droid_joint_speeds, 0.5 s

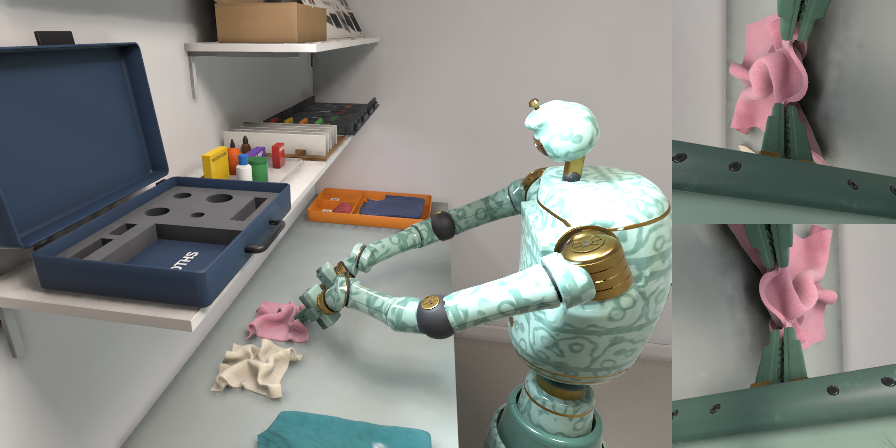R joints 66 14 -71 59 43 -44 -35, 716 -60 854, 72 28 -64, 64 9 76, 3. L joints 70 8 -77 50 48 -39 -38, 722 25 852, 70 -30 -65, -64 13 -75, 3. Torso joints 315. Base. Camera 390 1112 1606, 19 -91 -38, -98 -20 0

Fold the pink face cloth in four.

[-0.02, 0.10, 0.12, 0.35, 0.01, -0.42, 0.38, 1.00, -0.05, 0.12, 0.13, 0.41, -0.13, -0.45, 0.55, 0.98, 0.000, 0.000, 0.000, 0.000]
